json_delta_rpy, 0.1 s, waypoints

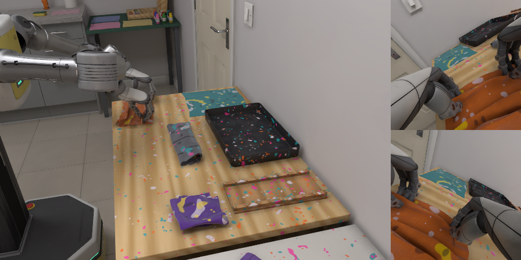R 544 -61 818, 6 15 -99, 99 -13 5, 0, tips 18 46 133, 24 61 135, 6 62 135, -11 57 131. L 564 89 819, 3 -15 -99, -100 7 -4, 13, tips 17 -39 132, 25 -67 135, 6 -69 135, -11 -67 131. Base. Camera 528 -1284 1427, 16 86 -49, 98 -20 -4

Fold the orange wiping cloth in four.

{"right": {"position": {"x": -0.8, "y": 0.1, "z": 0.0}, "thumb": {"thumb_x": 0.0, "thumb_y": 5.0, "thumb_z": -1.4}, "index": {"index_x": -0.7, "index_y": -4.2, "index_z": -1.4}, "middle": {"middle_x": 0.0, "middle_y": -0.7, "middle_z": -0.5}, "ring": {"ring_x": 0.0, "ring_y": 0.5, "ring_z": 0.0}}, "left": {"position": {"x": 0.4, "y": -0.6, "z": 0.8}, "grip": 0.17, "thumb": {"thumb_x": -0.9, "thumb_y": 2.5, "thumb_z": 0.8}, "index": {"index_x": 0.0, "index_y": -0.6, "index_z": -0.2}, "middle": {"middle_x": 0.0, "middle_y": 0.6, "middle_z": 0.2}, "ring": {"ring_x": 0.0, "ring_y": -0.7, "ring_z": 0.0}}, "base": {"forward": 0.0, "left": 0.6, "turn_left": 0.0}}
